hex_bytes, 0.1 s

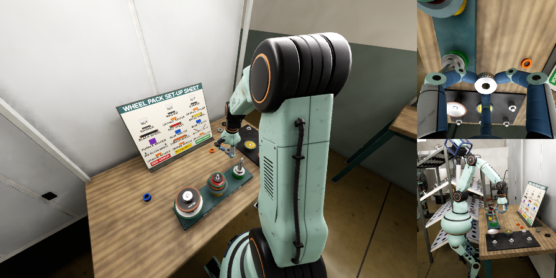R 104 555 482, -1 100 0, -19 0 98, 33, tips 0 -26 132, 21 12 132, -21 11 132. Base. Head -36 44. Camera 1536, 0 69 72, 100 0 0

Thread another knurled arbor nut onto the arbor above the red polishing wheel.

7728F68537FE81085CDE5800800800800800800800800800800800800800800
